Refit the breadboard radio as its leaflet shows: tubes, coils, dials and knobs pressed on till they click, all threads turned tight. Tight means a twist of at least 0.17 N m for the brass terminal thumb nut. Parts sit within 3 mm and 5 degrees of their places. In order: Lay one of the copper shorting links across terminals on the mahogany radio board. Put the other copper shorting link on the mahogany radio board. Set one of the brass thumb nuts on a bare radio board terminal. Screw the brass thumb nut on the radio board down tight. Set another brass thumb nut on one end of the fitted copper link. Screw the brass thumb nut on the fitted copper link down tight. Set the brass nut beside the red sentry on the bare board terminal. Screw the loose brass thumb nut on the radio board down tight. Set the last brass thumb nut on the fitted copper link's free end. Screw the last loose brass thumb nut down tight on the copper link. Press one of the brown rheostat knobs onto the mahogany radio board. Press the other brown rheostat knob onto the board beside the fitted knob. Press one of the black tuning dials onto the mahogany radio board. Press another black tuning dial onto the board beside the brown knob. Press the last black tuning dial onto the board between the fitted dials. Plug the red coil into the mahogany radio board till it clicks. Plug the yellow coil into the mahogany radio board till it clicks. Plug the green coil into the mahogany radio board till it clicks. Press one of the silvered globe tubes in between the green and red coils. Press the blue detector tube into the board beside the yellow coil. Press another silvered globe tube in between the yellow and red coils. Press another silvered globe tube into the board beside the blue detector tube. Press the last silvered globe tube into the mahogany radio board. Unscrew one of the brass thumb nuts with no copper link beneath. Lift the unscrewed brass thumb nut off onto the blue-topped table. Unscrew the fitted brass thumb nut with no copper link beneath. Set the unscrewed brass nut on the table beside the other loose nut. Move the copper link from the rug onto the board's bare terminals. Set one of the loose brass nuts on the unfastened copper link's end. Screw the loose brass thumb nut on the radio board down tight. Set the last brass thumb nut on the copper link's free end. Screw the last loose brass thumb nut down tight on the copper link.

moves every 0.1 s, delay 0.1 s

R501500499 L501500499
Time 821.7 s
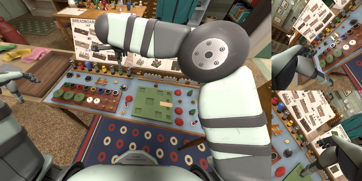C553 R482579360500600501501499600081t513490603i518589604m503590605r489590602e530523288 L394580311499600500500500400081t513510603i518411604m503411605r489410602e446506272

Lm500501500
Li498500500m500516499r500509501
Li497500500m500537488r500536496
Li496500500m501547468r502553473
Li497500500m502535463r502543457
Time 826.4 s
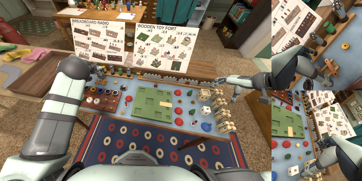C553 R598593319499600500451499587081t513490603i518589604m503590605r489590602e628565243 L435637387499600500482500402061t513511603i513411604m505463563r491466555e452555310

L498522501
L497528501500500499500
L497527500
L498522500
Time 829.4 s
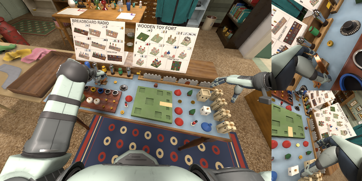C553 R598592319499600500451499587081t513490603i518589604m503590605r489590602e628565243 L438642380498600500450500414048t513502605i513420605m505463556r491465550e449559311

L514488466500531500500
L513490465499531500500e493490498
L514490465499531500500e489485497
L514491465500532499500e488484496
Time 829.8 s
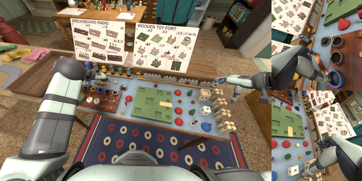C553 R598593319499600500451499587081t513490603i518589604m503590605r489590602e627565243 L444637366498600501417499444048t513502605i513420605m505463556r491465550e448555310

L515493465500532499500e492485495
L515495465500531500500e494486496
L515497465499530500500e497486495
L513500468499528500500e498489496
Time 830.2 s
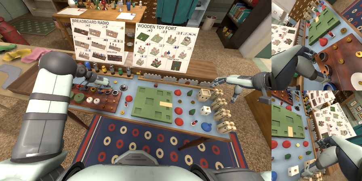C553 R598592319499600500451499587081t513490603i518589604m503590605r489590602e628565243 L451634352499600501401499486048t513502605i513420605m505463556r491465550e445549309

L511504473500524500500e500493498
L507511482500517500500e498500500
L504515490500510500500e495505502
L501512496499504500500
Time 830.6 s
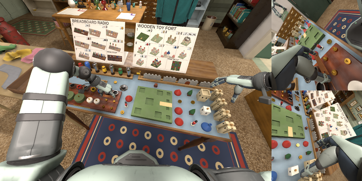C553 R598592320499600500451499587081t513490603i518589604m503590605r489590602e627565243 L455637342499600501401499517048t513502605i513420605m505463556r491465550e445545308

hold
L499501499500500500500
hold
L499501499
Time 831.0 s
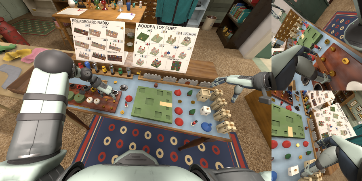C553 R598592319499600500451499587081t513490603i518589604m503590605r489590602e628565243 L455639342499600500402499519048t513502605i513420605m505463556r491465550e444547308

L499506500
L500510500500501499500e494505501
L501512500e491507502
L500512500499500499500e492508502
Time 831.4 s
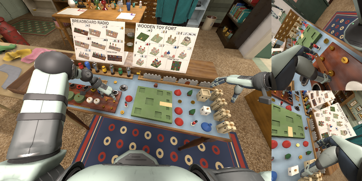C553 R598593319499600500451499587081t513490603i518589604m503590605r489590602e628565243 L455641342500600500402500520048t513502605i513420605m505463556r491465550e443548308

L500510500e497508502
L500509499500500500500e497506502
L500507499e499504501
L499507499
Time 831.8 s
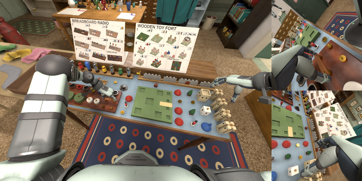C553 R598593319499600500451499587081t513490603i518589604m503590605r489590602e628565243 L456645342500600499402500520048t513502605i513420605m505463556r491465550e441552309

L499507499
L499506499
hold
hold
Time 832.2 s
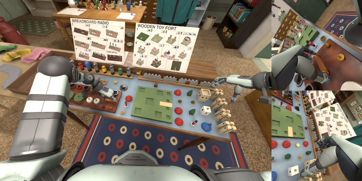C553 R598592319499600500451499587081t513490603i518589604m503590605r489590602e628564243 L456647342500600499402500520048t513502605i513420605m505463556r491465550e440553310

L499501499
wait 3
Lt501497500i500504500
Lt500501500i500501500
Li500499500
hold
Lt500501500i500499500
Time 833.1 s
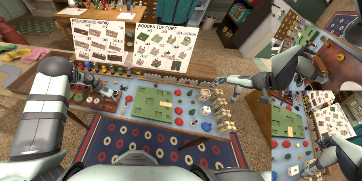C553 R598592319499600500451499587081t513490603i518589604m503590605r489590602e628564243 L456647342500600500402500520050t513503604i513419605m505463556r491465550e440553310

Li500499500
Lt500504500i500495500
Lt500506499i500493499m500500503r500501502
Li500495499m500500505r500501504
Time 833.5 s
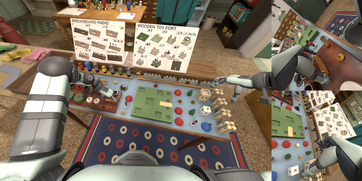C553 R598592319499600500451499587081t513490603i518589604m503590605r489590602e628564243 L456647342500600500402500520053t513505604i513416605m505463556r491465550e440553310

Lt500503499m500500505
Lr500500503
Lm500500502
hold
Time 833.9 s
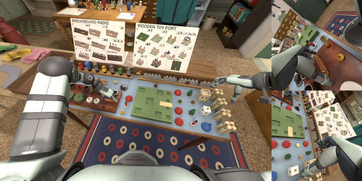C553 R598592319499600500451499587081t513490603i518589604m503590605r489590602e628564243 L456647342500600500402500520061t513510603i513411604m505463561r491466555e440553310

hold
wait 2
L500494500
L500483500500498500500
L494476508500490500500
